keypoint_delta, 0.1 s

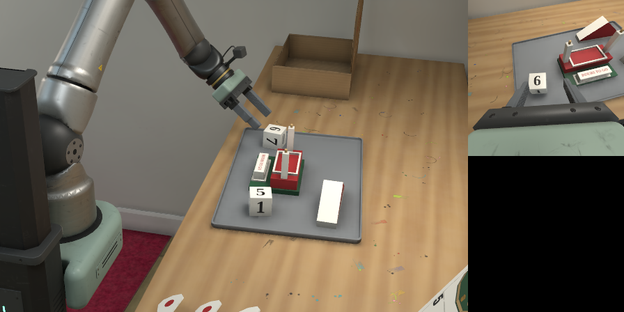R 81 721 1570, 72 64 -26, -34 0 -94, 71. Base. Camera 805, 1 47 88, 100 -2 0

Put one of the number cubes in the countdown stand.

R505507520501500497498500498 B500500500
